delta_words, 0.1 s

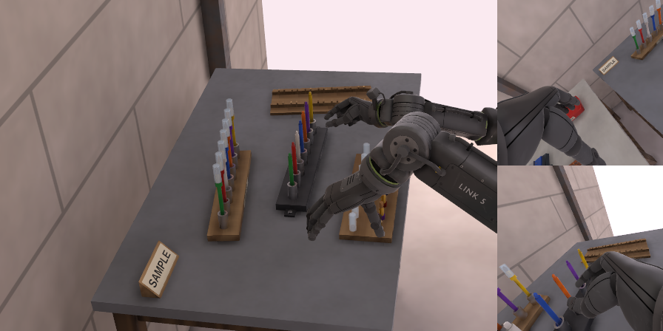R 99 1008 1655, -91 42 -1, -1 0 100, 9, tips 13 24 104, 13 55 105, 6 36 62, -8 34 55, -18 33 50. L 80 812 1006, 0 100 0, 97 0 -22, 81, tips 13 10 103, 18 -89 104, 3 -90 105, -11 -90 102, -24 -88 86. Base. Camera 1929, -5 56 83, 100 9 0

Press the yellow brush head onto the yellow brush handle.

R right 10 up 9 near 15 tipaway 0t500500500i500500500m500500499r500500500l500500500 L right 0 tipaway 0 B500500500
